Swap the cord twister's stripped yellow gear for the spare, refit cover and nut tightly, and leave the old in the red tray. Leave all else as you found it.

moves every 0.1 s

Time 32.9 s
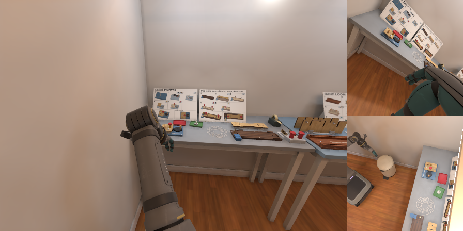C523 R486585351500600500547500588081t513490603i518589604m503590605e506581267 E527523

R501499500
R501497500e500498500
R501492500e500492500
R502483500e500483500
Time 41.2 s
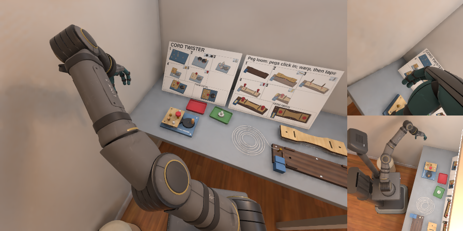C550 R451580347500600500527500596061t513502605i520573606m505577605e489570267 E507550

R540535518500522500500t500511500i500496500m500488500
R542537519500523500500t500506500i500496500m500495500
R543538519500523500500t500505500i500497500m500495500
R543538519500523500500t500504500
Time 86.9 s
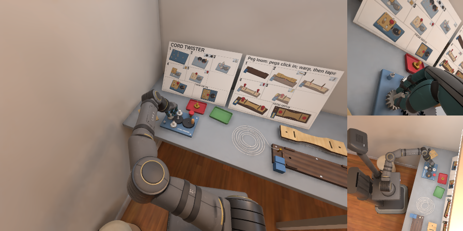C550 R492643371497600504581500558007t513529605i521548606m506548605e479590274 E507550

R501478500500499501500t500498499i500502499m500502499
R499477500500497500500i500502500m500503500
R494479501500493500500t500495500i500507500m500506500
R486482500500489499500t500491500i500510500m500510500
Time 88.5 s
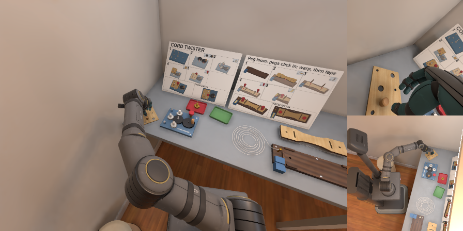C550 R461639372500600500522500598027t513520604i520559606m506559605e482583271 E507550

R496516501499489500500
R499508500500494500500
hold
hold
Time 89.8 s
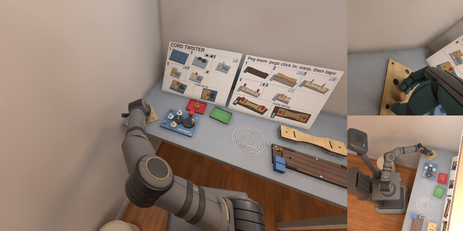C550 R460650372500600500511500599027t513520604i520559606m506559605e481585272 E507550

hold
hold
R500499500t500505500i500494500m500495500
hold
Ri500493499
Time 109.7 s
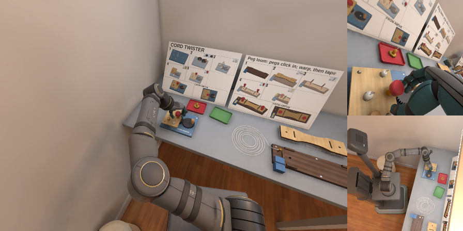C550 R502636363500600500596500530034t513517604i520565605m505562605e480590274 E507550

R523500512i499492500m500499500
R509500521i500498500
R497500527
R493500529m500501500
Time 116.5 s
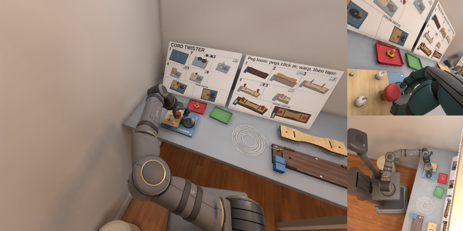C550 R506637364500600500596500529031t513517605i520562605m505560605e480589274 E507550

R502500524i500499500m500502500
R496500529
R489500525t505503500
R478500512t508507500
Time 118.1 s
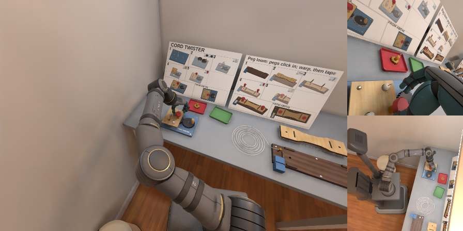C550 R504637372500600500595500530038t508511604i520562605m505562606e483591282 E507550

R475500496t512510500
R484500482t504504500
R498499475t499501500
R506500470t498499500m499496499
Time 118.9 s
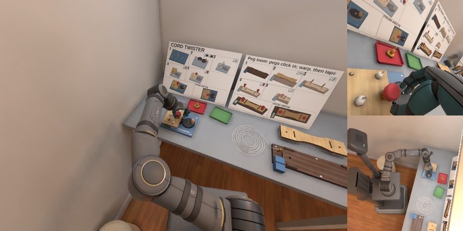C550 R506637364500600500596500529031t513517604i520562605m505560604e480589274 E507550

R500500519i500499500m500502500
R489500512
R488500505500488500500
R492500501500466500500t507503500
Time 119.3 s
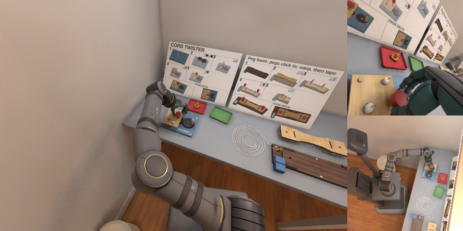C550 R503637367500600500594500535034t512515604i520562605m505562605e481590278 E507550

R497499499500444501500t504503500e508457463
R500499499500431501500t501501500
R501500499501439500500t499500500
R501500499501461499500
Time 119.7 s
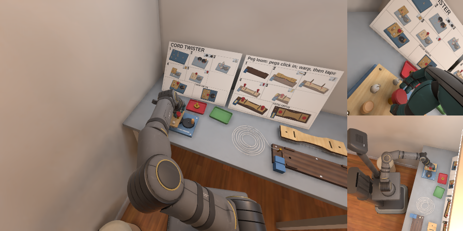C550 R502637367499600499550501587032t513517604i520562605m505562605e486574268 E507550

hold
hold
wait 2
Rt500503500i500497500m500498501
R501500501t500505500i500494500m500496501
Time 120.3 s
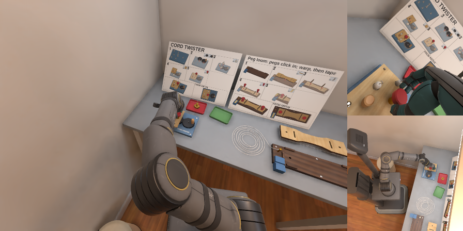C550 R502637367500600500543500591032t513517604i520561605m505562605e489570266 E507550

hold
Rt500504500i500494500m500495500
R501500501t500499500i500500499m500494500
Rt500501500i500498500m500499500
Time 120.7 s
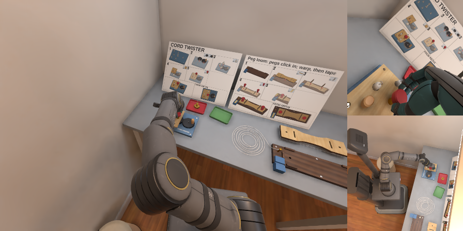C550 R502637367500600500543500590026t513519605i520557605m505557606e489570267 E507550

Rt501512497i499493498m500495497
Rt502523493i498488497m500491496
R501500500500501500500
R501499500500510500500m500491497
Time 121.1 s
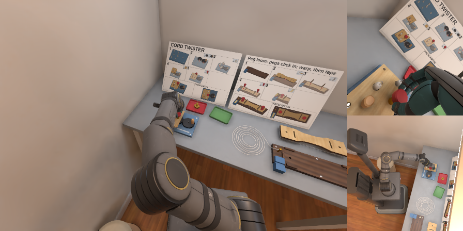C550 R502637367500600500543500590023t513521604i520556605m505556605e489570267 E507550

R501499501500521500500i499489497
R501499501500530500500
R502500501500534500500t504524492i498488496m500489495
R502499500500535500500t506526491i497487496m499487495
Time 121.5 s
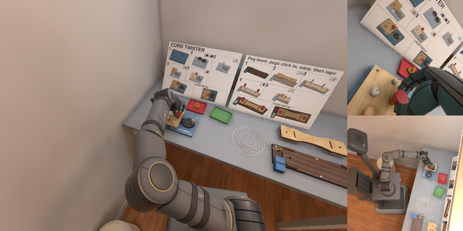C550 R502637368500600500569500573022t508521604i521555605m506557605e484578268 E507550

R502499500500535500500t509529489i497486496m499485494
R502499499500535500500
R503499499500533500500t511529488i497487495
R502500499500527500500t512529489
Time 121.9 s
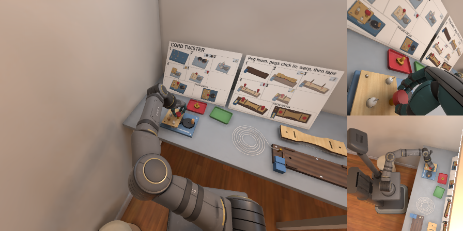C550 R502637368500600500589500546021t507522604i521554605m506557605e481587274 E507550

R502499499500521500500
R502499499499516500500t514529488m498484493
R502499498499513500500
R502499498499512500500t516529488
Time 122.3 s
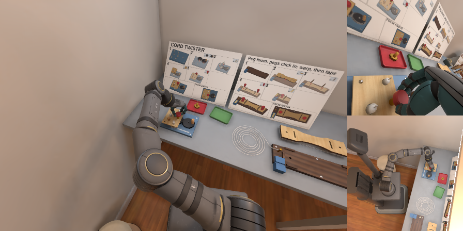C550 R502637368500600500597500525021t506522604i521554605m505557605e482591279 E507550

R501499500500499500500
hold
Rt517529488i497486495
hold
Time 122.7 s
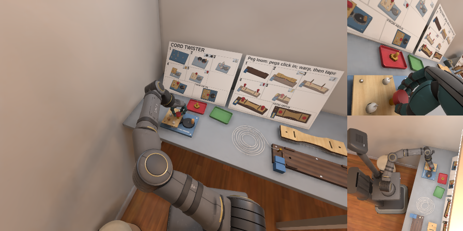C550 R502637368501600500596499528021t507522604i521554605m504557605e481591279 E507550

hold
Rt515526491i497488496m500487495
R501497500t507511498i499495499m500494498
R501490500t500499500i500501500m500501500
R501483500t500499500i500501500
R501476500t500499500i500502500m500502500
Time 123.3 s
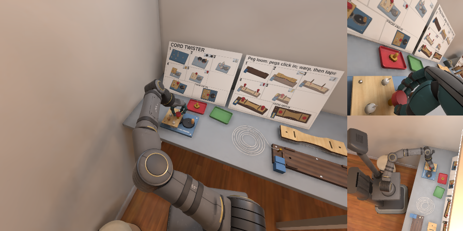C550 R502635368501600500596499528025t507520604i521556605m504558606e482590279 E507550

R501475499t500498500i500502500m500502500
R502475495t503493500i500508500m500508500
R504474489t504488500i499513500m501513500
R506471479t504484500i499517500m501517500
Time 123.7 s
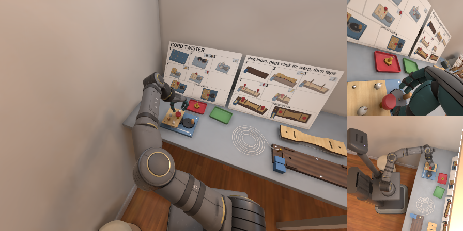C550 R502627366500600500596500528036t509515604i521563605m505565606e483587278 E507550

R509468471t503483501i499518500m501517500
R509468466m500510500
R510470466t501493500
R509476470
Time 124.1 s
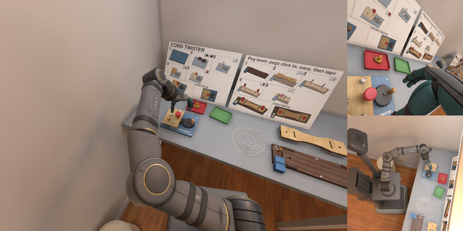C550 R505616357500600501596500528069t512498605i520580606m505580606e482581269 E507550

R507481477
R505489486
R503494493
hold
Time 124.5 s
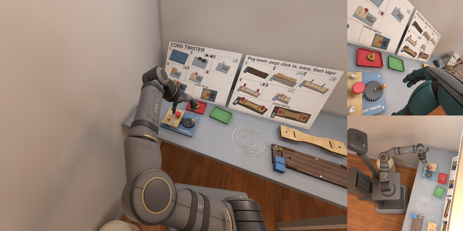C550 R506612350500600500596500528070t512498605i520580606m505580606e482578263 E507550

hold
hold
R501500501500500501500
hold
hold
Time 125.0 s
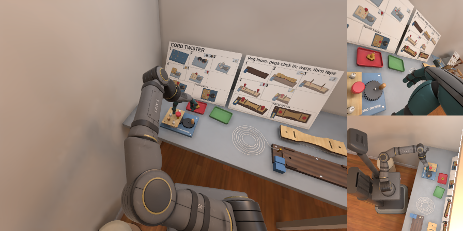C550 R506611350500600500596500527070t512498605i520580606m505580606e482578263 E507550

hold
hold
hold
hold
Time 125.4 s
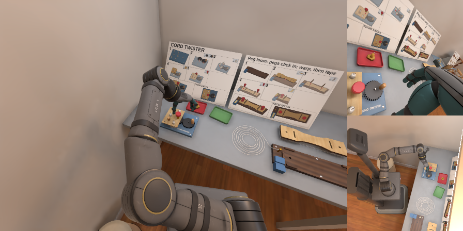C550 R506612350500600500596500527070t512498605i520580606m505580606e483578263 E507550

hold
hold
hold
hold
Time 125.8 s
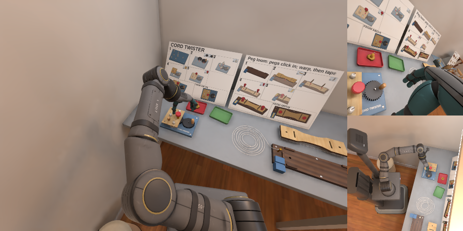C550 R506612350500600500596500528070t512498605i520580606m505580606e483578263 E507550

done
